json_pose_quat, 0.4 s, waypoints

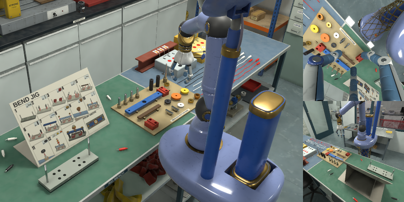R 331 -186 259, -1 0 -100, -27 96 0, 51, tips 0 -40 147, 26 15 147, -26 15 147. Base. Camera -541 1114 1218, 51 -64 -58, -75 -66 5
{"arm": {"position": [0.331, -0.186, 0.259], "rotation": [0.004, 0.137, -0.991, 0.002], "gripper": 0.051, "thumb": [0.000, -0.040, 0.147], "index": [0.026, 0.015, 0.147], "middle": [-0.026, 0.015, 0.147]}, "base": [0.000, 0.000, 0.000]}

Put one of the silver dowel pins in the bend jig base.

{"arm": {"position": [0.396, -0.156, 0.233], "rotation": [-0.001, 0.190, -0.982, 0.004], "gripper": 0.024, "thumb": [0.000, -0.028, 0.145], "index": [0.016, 0.010, 0.144], "middle": [-0.017, 0.010, 0.144]}}
